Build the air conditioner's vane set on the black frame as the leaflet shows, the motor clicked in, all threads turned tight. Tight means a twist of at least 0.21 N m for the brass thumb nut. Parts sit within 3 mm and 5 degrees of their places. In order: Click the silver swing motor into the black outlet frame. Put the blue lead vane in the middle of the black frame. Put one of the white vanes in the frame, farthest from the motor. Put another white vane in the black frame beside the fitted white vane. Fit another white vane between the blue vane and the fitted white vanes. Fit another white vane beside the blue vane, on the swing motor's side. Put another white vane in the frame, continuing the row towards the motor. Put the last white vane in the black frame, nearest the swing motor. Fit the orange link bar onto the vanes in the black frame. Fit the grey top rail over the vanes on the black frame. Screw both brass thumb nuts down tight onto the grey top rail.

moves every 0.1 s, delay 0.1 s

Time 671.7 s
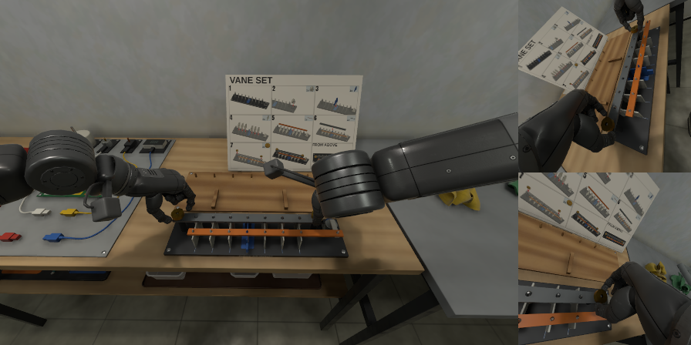C541 R538594319500600500543500590013t515526624i515564625m507543573r490540566l479539559e600517284 L458594320500600500426501433021t516478624i515428625m506456574r490459566l478461560e376538259 E500532

Rt502520494i503480493m500500497r500500497
R499498499t502522493i504478492m500500497r500500497l501500498
Rt502521494i504479493m500500497l501501498
Ri504479492m500500497r500500497l500500498
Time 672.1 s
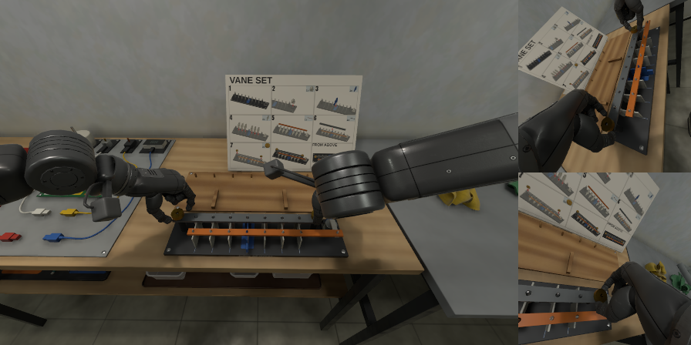C541 R538594319500600500543500590011t515527624i515564625m507544570r490540562l479539556e600517284 L458594320500600500426501433021t516478624i515428625m506456574r490459566l478461560e376538259 E500532

Rt503525492i504475490m500500497r500500497l500500498
Rt503529489i504471487m500500497l500500498
Rt505533487i506467484m500500497r500501497l500501498
R500498499500506500500t506538483i508463480m500500497l500501498
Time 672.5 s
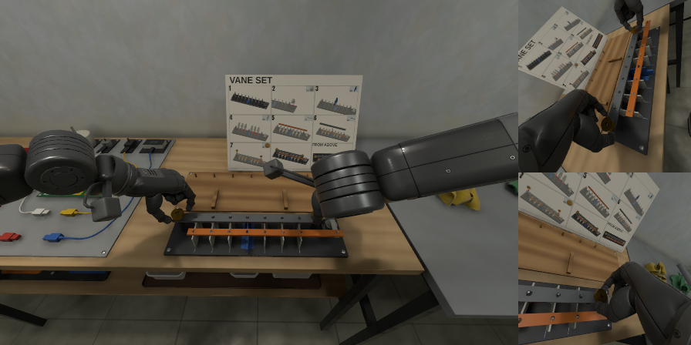C541 R538594319500600500543500590011t514528624i515564625m507544566r491540559l479540553e600517284 L458594320500600500426501433021t516478624i515428625m506456574r490459566l478461560e376538259 E500532

R499498499500515500500t506539482i508461479m500501498
R499499500500522500500r499501499l500501499
R499498500500525500500l500501499
R500498499500520500500t510538482r499502499
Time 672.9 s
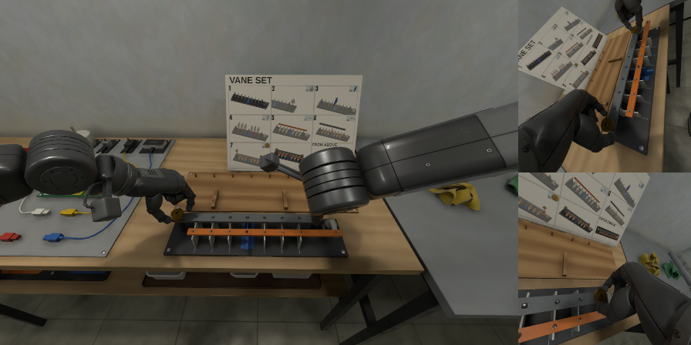C541 R538594319500600500563500578010t510529624i515563625m507545563r490541557l478541552e593516288 L458594320500600500426501433021t516478624i515428625m506456574r490459566l478461560e376538259 E500532

hold
R500498499
R500498499500501500500t515538482
hold
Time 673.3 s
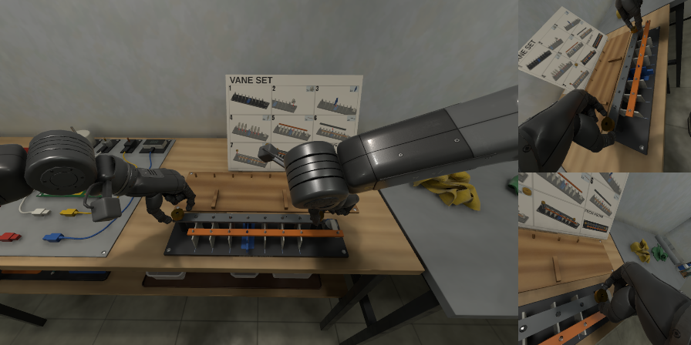C541 R538594319500600500572500569009t508530623i516563625m507545563r490542556l478542551e591516289 L458594320500600500426501433021t516478624i515428625m506456574r490459566l478461560e376538259 E500532

R500498499500504500500e496497500
R500498499500510501500e492496501
R500498500500514501500
R500498500500516500500t516538482
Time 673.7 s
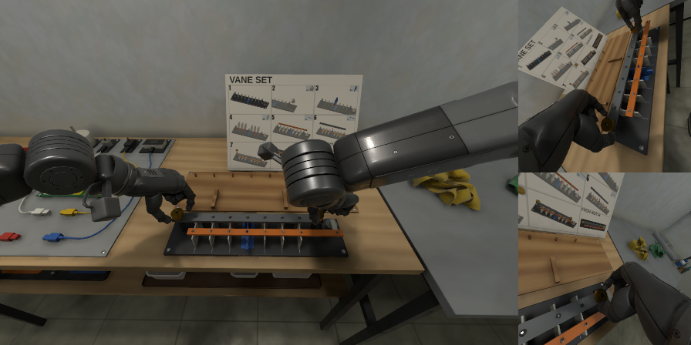C541 R538594319500600500578500562009t509530623i516563625m507545563r490542556l478542551e588515289 L458594320500600500426501433021t516478624i515428625m506456574r490459566l478461560e376538259 E500532

R500498499500513500500
hold
hold
R500498500500508500500t517539481i507463480
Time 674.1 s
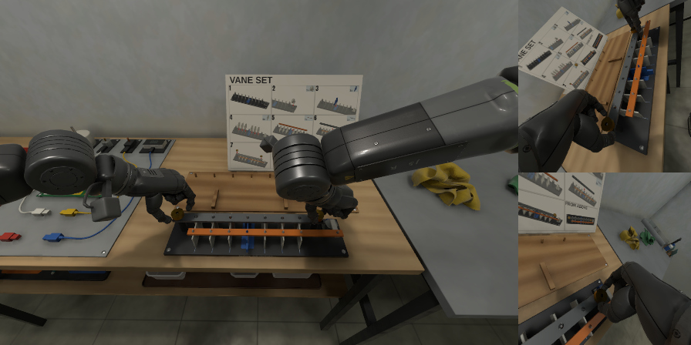C541 R538594319500600500586500551009t509529623i516563625m507545563r490542556l478542551e586515290 L458594320500600500426501433021t516478624i515428625m506456574r490459566l478461560e376538259 E500532

R499498500500514500500
R499498500500511500500
Rt518539481
hold
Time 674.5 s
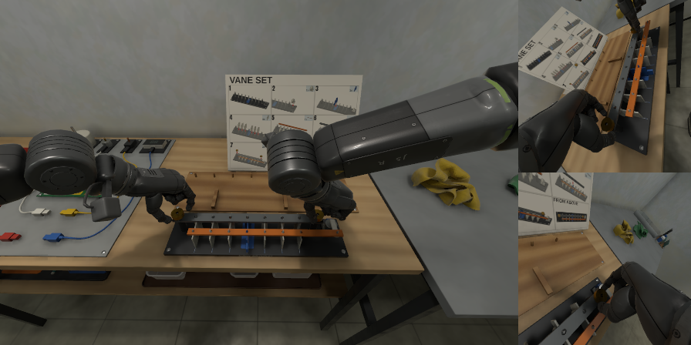C541 R538594319501600500591499540009t509530623i516563625m507545563r490542556l478542551e584516291 L458594320500600500426501433021t516478624i515428625m506456574r490459566l478461560e376538259 E500532

hold
R500498500500493501500t519539480i507463480
R500498500500485501500t516531488i505471487
R500498501501484500500t505511498i501489497
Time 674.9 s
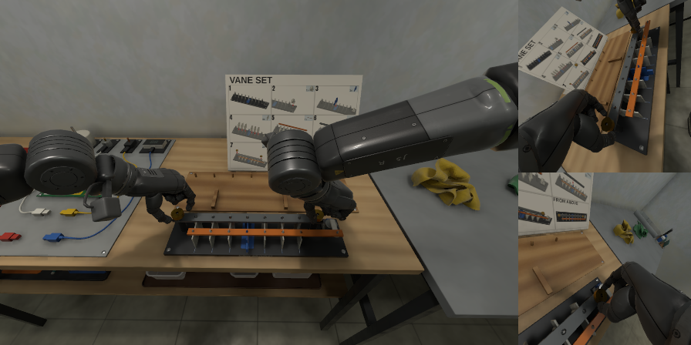C541 R538594319500600500588500547010t511529624i516563625m507545563r490542556l478542551e586516291 L458594320500600500426501433021t516478624i515428625m506456574r490459566l478461560e376538259 E500532

R499498501501485500500t498500500i501500500
R499499501500490500500t497500499i501501500
R500499500500495500500t498499499i501501500
Rt499499499i501501499
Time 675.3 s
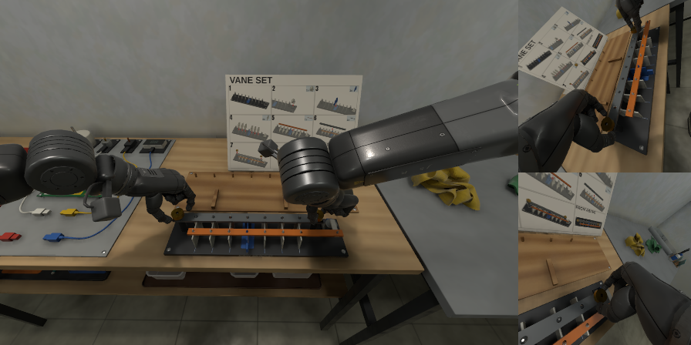C541 R538594319500600500578500562013t510527624i516566626m507545563r490542556l478542551e589516290 L458594320500600500426501433021t516478624i515428625m506456574r490459566l478461560e376538259 E500532

Rt500495500i500505500m500500502r500499501l500499501
Rt503494501i500507500m500499506r500497503l500500503
Rt504496501i499506500m500498507r500498506l500499503
Rt504499501i499501500m499499507r500499504l501498506
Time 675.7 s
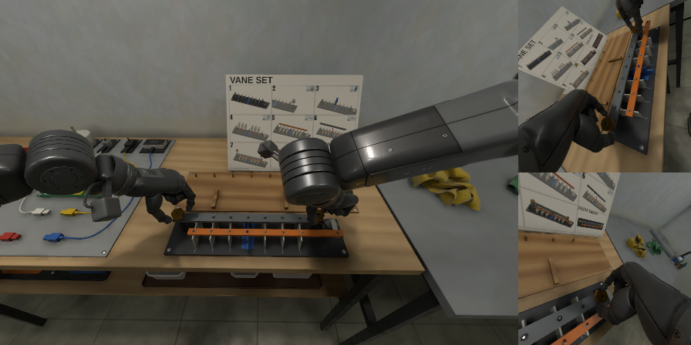C541 R538594319500600500578500563021t511522624i516571625m507544567r490540558l478541553e589516289 L458594320500600500426501433021t516478624i515428625m506456574r490459566l478461560e377538259 E500532

Rt503501500m499500505r500500503
Rr500500502l500500503
R502499499m500500502r500500502l500500502
Rr500500502
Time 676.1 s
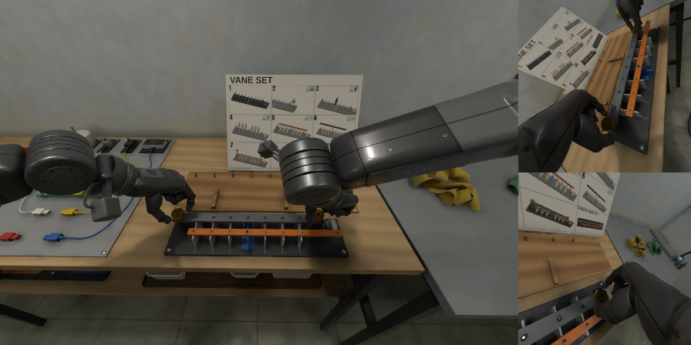C541 R538594319500600500578500563020t514522624i515572625m506543573r490540562l478540558e589516289 L458594320500600500426501433021t516478624i515428625m506456574r490459566l478461560e377538259 E500532

Rr500500502
Rm500501501r500500502l501500501
Rr500500502
R501495499 L501495499
R501486499 L501488499
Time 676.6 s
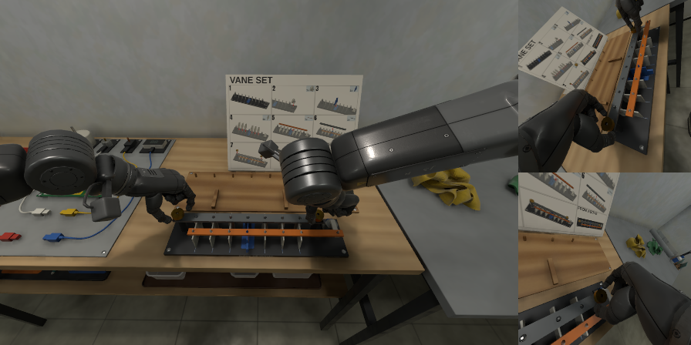C541 R538593319500600500578500563020t515523624i515571625m506544574r490540566l479539559e590515289 L458594320500600500426501433021t516478624i515428625m506456574r490459566l478461560e377538259 E500532

R506478496 L498479496
R513472490e516486482 L494473492
R522471484e525485475 L489470486
R530473478 L482472478
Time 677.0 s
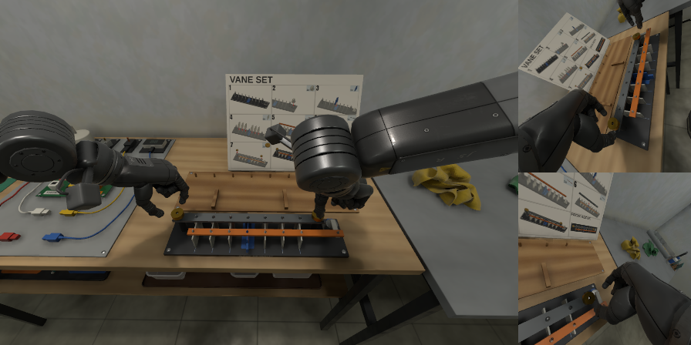C541 R542584316500600501578500563020t515523624i515571625m506544574r490540566l479539560e593512284 L456585318500600501426501433021t516478624i515428625m506456574r490459566l478461560e376537256 E500532

R534476475 L478474474
R535478475 L477476474
R533479477 L479478476
R528482480 L482481480
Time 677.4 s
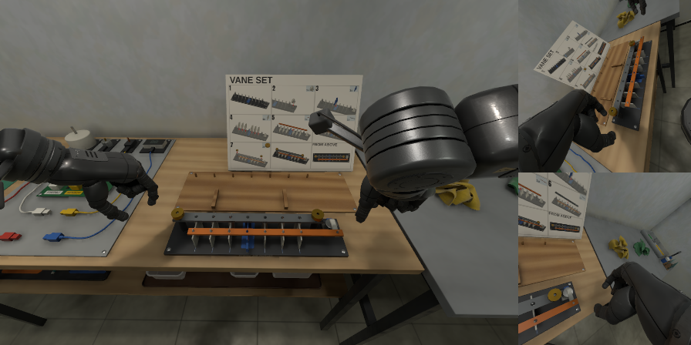C541 R558573306500600501578500563020t515523624i515571625m506544574r490540566l479539560e612510268 L445573307501600501426501433021t516478624i515428625m506456574r490459566l478461560e369543241 E500532

R522485484500500500500 L486484484
R516489489 L490489489
R510494493 L494493493
hold
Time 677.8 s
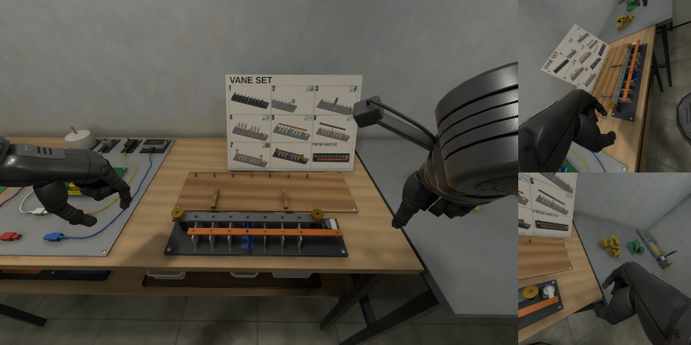C541 R565568300500600501578500563020t515523624i515571625m506544574r490540566l479539560e620513260 L440568302500600501426501433021t516478624i515428625m506456574r490459566l478461560e368546237 E500532

R501499500
hold
hold
hold
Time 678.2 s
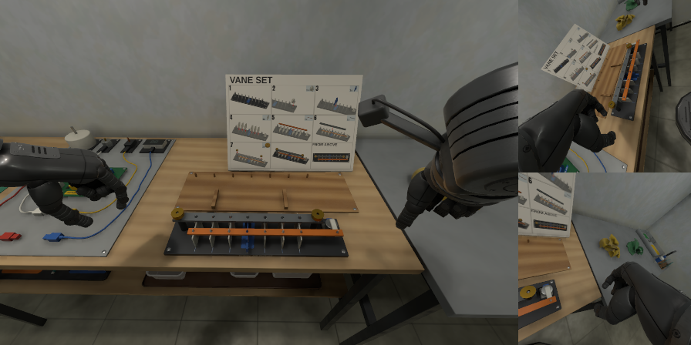C541 R565568300500600500578500563020t515523624i515571625m506544574r490540566l479539560e620513260 L440568301500600501426501433021t516478624i515428625m506456574r490459566l478461560e368546236 E500532

hold
hold
R500499500
hold
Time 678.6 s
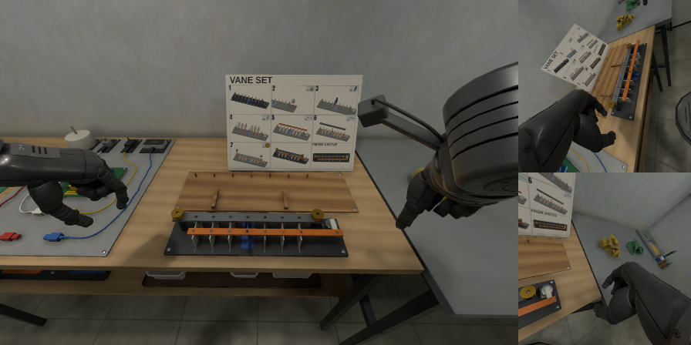C541 R565568300500600501578500563020t515523624i515571625m506544574r490540566l479539560e620513260 L440568302500600500426501433021t516478624i515428625m506456574r490459566l478461560e368546236 E500532

hold
hold
hold
hold
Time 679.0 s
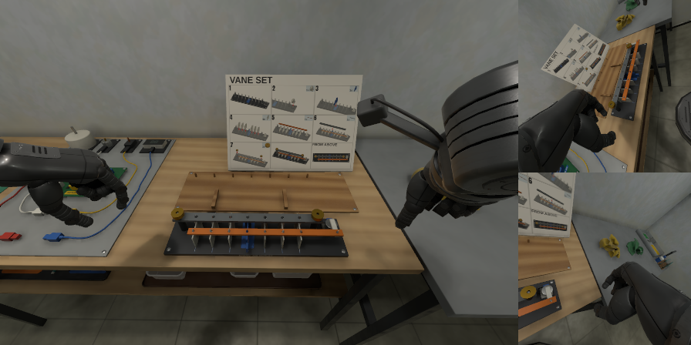C541 R565568301500600500578500563020t515523624i515571625m506544574r490540566l479539560e620513260 L440568302500600500426501433021t516478624i515428625m506456574r490459566l478461560e368546236 E500532

done
